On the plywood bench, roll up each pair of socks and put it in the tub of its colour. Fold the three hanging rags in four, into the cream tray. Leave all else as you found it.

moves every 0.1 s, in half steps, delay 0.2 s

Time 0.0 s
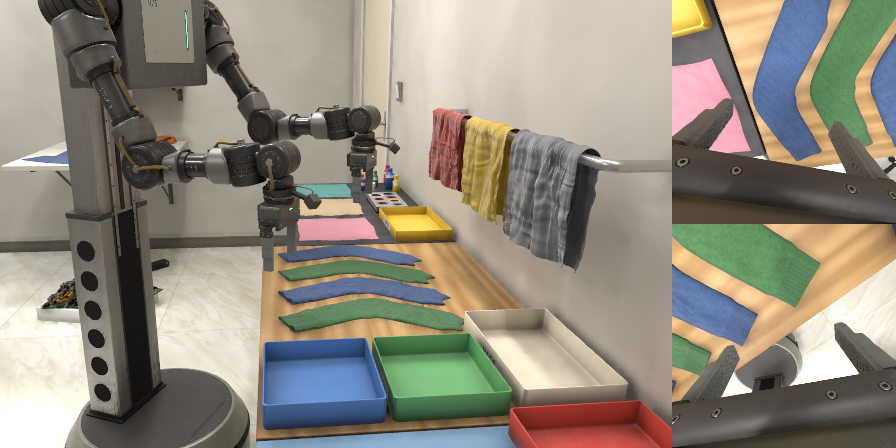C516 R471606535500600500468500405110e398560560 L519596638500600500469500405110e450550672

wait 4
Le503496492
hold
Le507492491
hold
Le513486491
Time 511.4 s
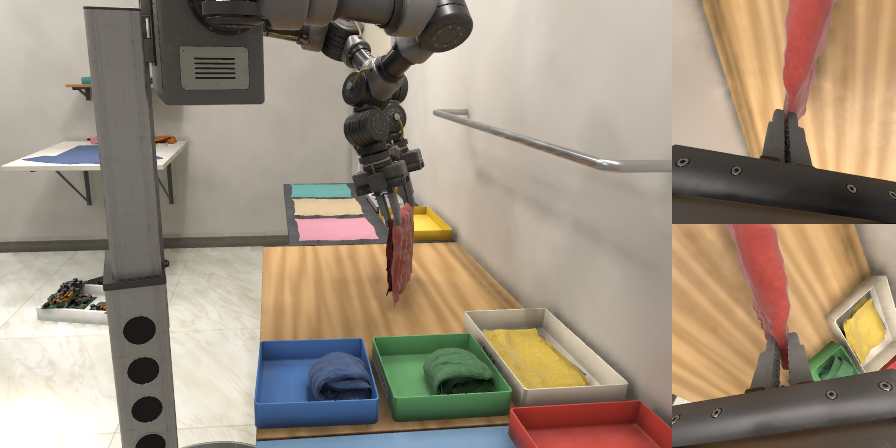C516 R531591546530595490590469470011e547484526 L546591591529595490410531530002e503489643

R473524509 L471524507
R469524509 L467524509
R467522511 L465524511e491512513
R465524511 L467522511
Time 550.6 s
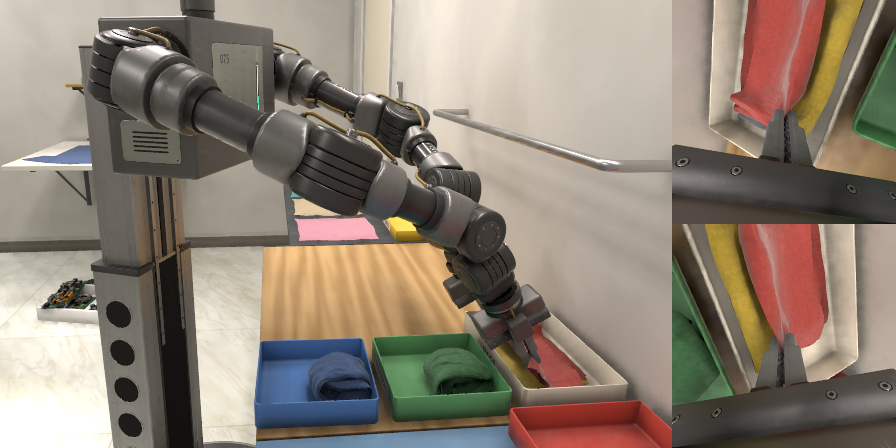C516 R585627467546587515587452511004e502538436 L580627499548587497413548489003e536539556

hold
L498500500
hold
hold
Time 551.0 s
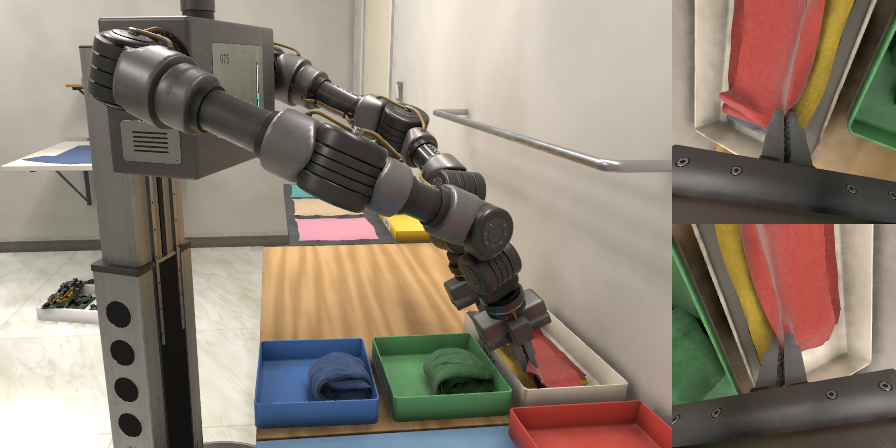C516 R584628466542590514589456511004e503538438 L580628499544590496411544489003e535539556

hold
R500500500500500500510 L502498500500500498510
R502498500500498500516 L504498500500500498517
R506498501 L506498503
R508496501 L506496503500500500504
R506496503 L506496501
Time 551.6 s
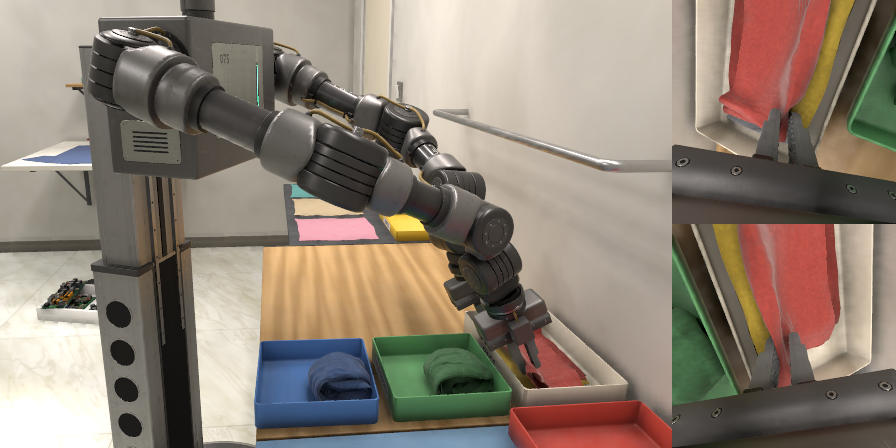C516 R584628466542590514589456512020e503538438 L580628499545589497411544489018e535539556

R504496502 L504496500
R500492502 L500492500e502490496
R494486499500500500503 L494486499
R488476497 L488478499
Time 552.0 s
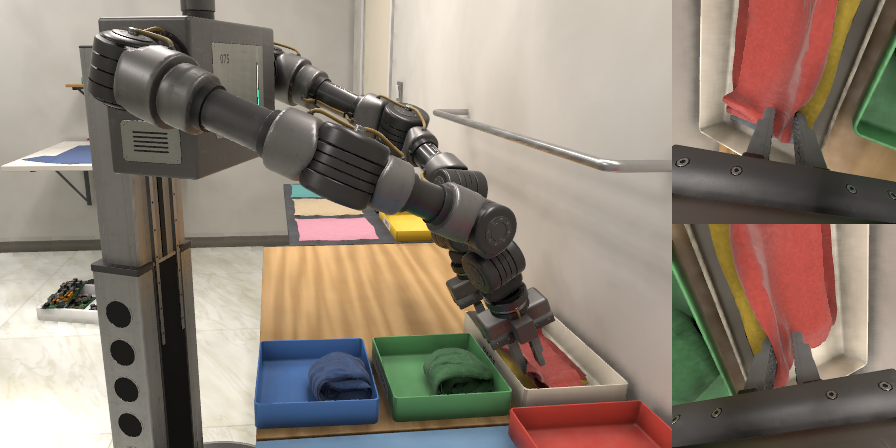C516 R585628467542590514589456512020e503537439 L581628500545589497411544489022e535539556

R484472496 L484474498
R484468496 L484468498
R484468498 L484466498
R484468498 L484466498
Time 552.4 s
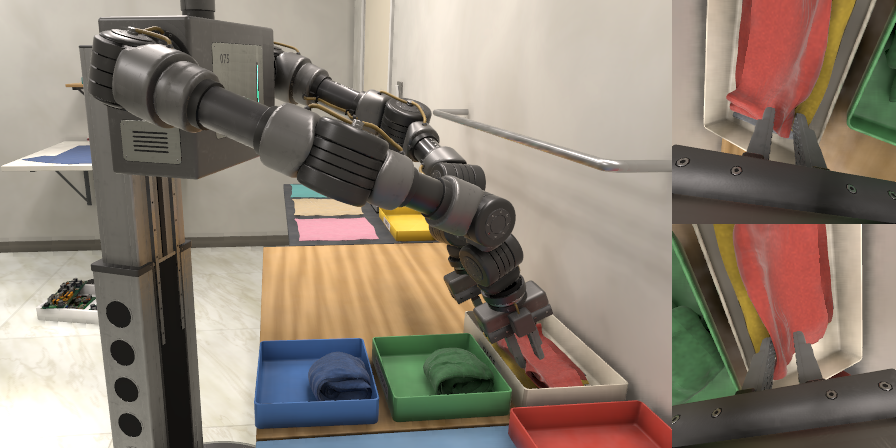C516 R583623466542590514589456512023e502534434 L579624499545589497411544489022e537535557

R482468498 L484468498
R480470498 L482470498
R480470498e491474473 L480470496
R480472498 L478472498
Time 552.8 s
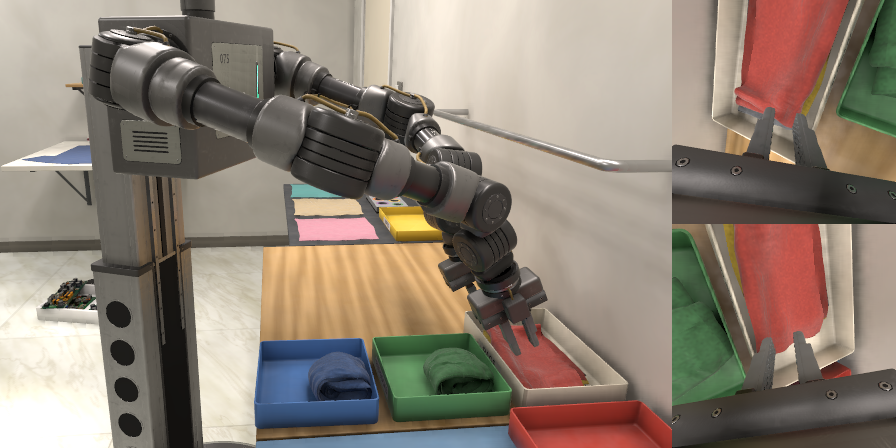C516 R580617466542590514589456512023e500530428 L576617499545589496411544489022e539532558

R478472498 L476472498
R474474496 L476474498
R476474498 L476474496
R478480498 L478480496e502482496
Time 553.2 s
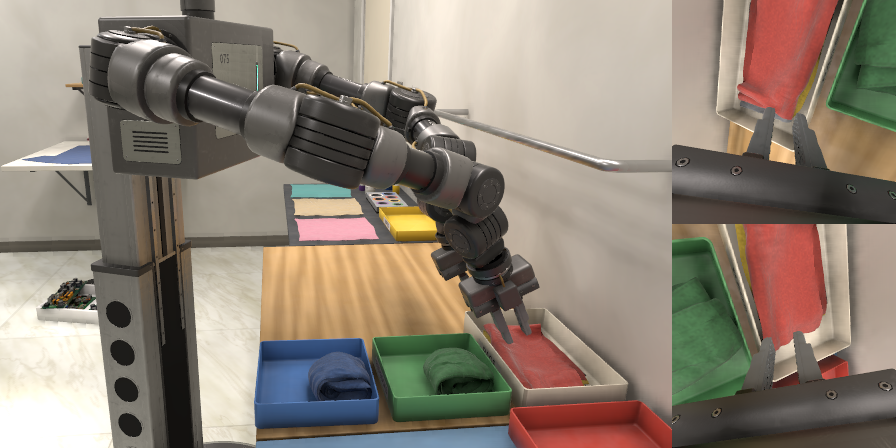C516 R576612465542590514589456512023e498526423 L572612498545589496411544489022e540529558

R484484498500500500500 L482484496e502480496
R490492497 L490492499e501484494
R496496500
hold
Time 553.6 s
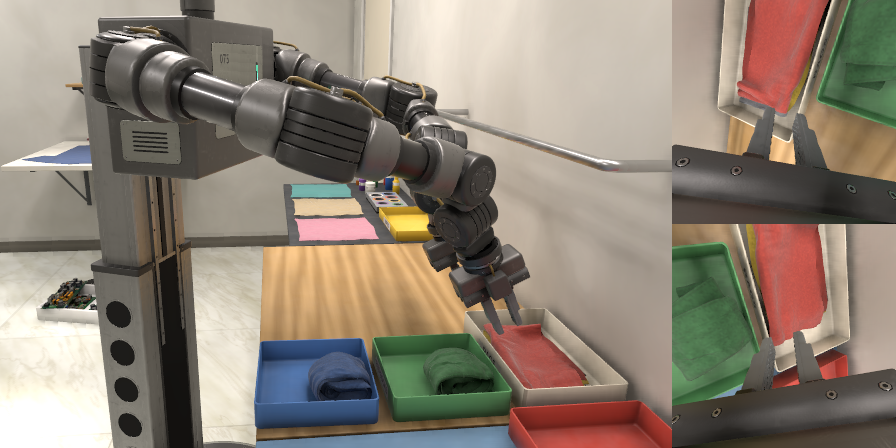C516 R572608465542590514589456512023e496524420 L568608498545589496411544489022e540526557

hold
hold
R491488507500502500507 L491490509500502502508e509482511
R480476516500506502517 L482478522500502504518e516466520
R465462527500508504500 L472462539500504504500e523444530
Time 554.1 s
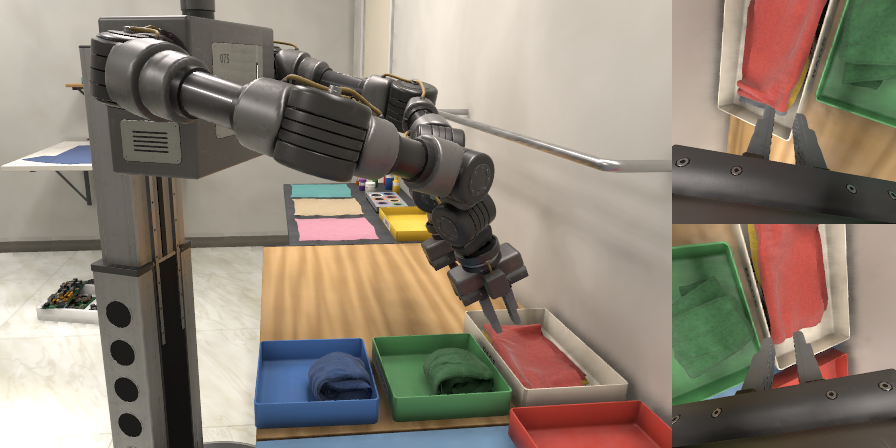C516 R572608465542590514589456512023e496524420 L568608498545589497411544489022e540525557

R455454534498508504520 L463454551499506506523e525428537
R448450539497508506500 L458450558501508506500e522418538
R448450541497510506509 L458452560501508506510e518414538
R448454543499510506500 L458452560503508506500e511412535
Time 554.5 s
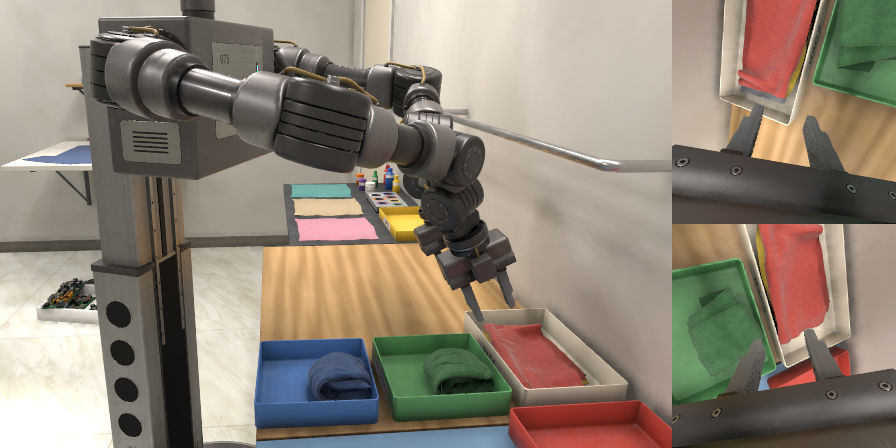C516 R565601470541591512590458508050e497519419 L562601505542590495409542491050e545513564

R449456545499510506510 L458456562501508508510e507410533
R447460547497508508500 L458460564503508508500e503412534
R449458549497508508510e525450535 L458458564501508508509e500418538
R447464551497508508500 L457462566503508508500
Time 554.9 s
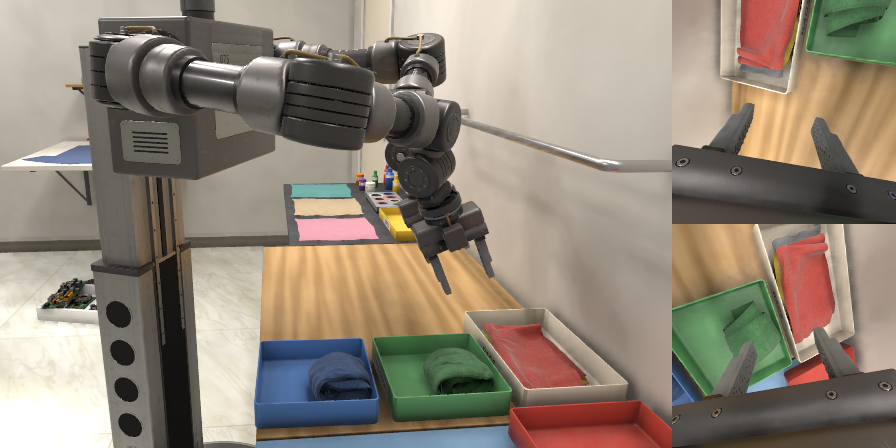C516 R555592478538592508592462502070e499513422 L554592517538592493408538497070e547496571

R447464549497508506510e526428547 L457462568501508506510
R449464553499508506500e525420555 L459466568503506506500
R449466553499508506510e522414560 L459468568503506506510
R446468555499510508500e520426564 L459468568503506506500
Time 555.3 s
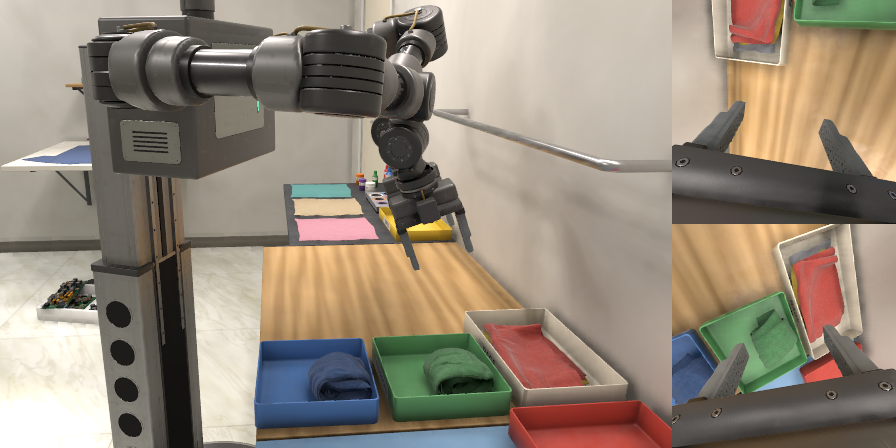C516 R546586486535594505594465498090e503506428 L547586528534594493406535502090e547488577

R446470555499508506500e516428568 L459470570501508506500
R446472557499508506500e513440570 L459472570501508506500
R448474557499508506500e511442573 L461474571503506506500e493462552
R455480550499506506500e507448569 L468480561504506504500e486454537
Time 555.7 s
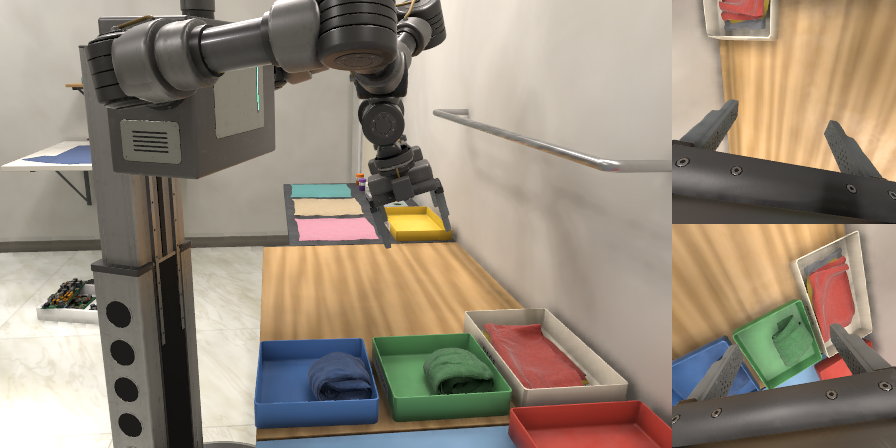C516 R535579498531595502595469493100e508487443 L538579543530595492405531507100e547480591

R468486535500504504500e503462553 L475486546504504504500e488464525
R480494518500502504500 L486494525e492482515
hold
hold
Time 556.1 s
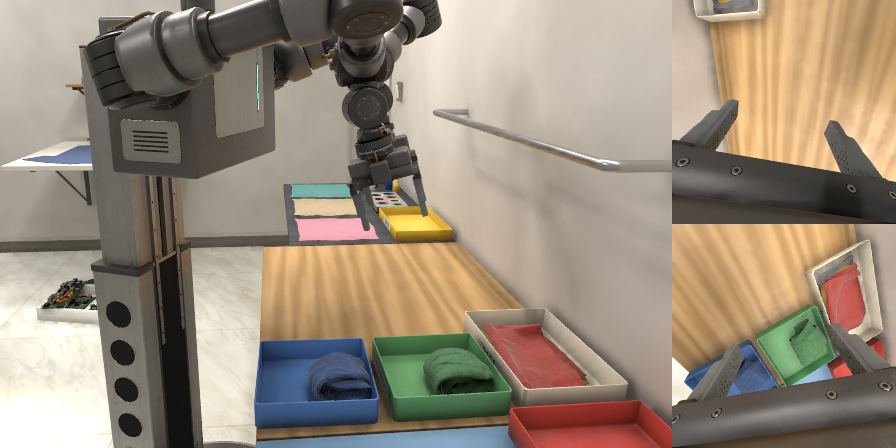C516 R527575507529596500595472489100e509480453 L533575554527596493405528511100e545474597

hold
hold
hold
hold
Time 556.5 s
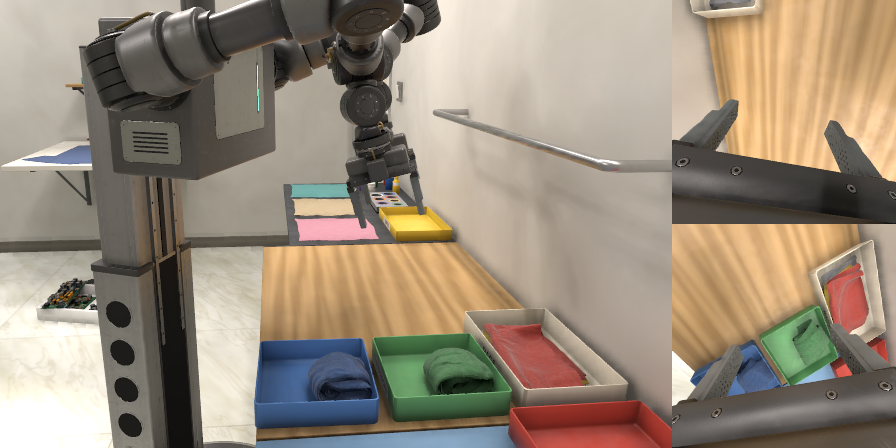C516 R527575507528596500596473489100e508480453 L532575554527596493404527511100e545474597

hold
hold
hold
hold
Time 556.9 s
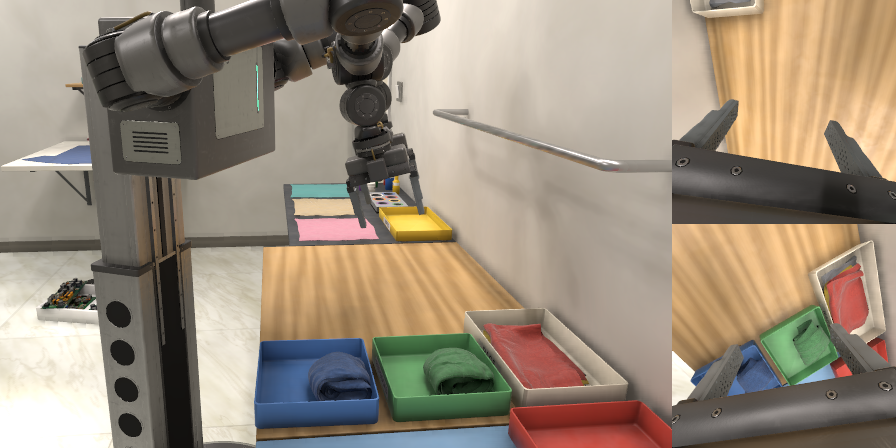C516 R527575507528596500596473489100e508480453 L532575554527596493404527511100e545474597

hold
hold
hold
hold
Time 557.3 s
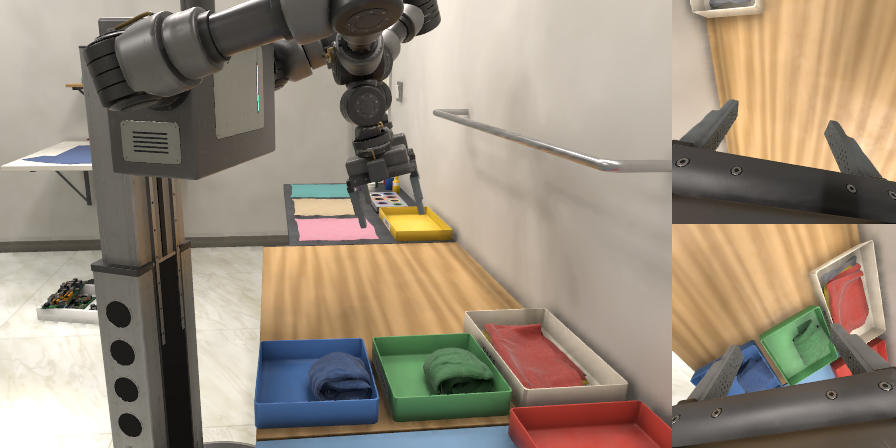C516 R527575507528596500596473489100e508480453 L532575554527596493404527511100e545474597

hold
hold
hold
hold
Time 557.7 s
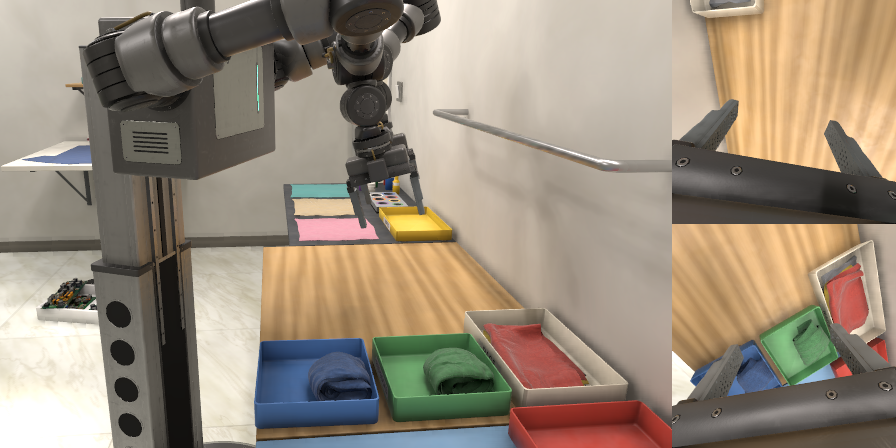C516 R527575507528596500596473489100e508480453 L532575554527596493404527511100e545474597

done
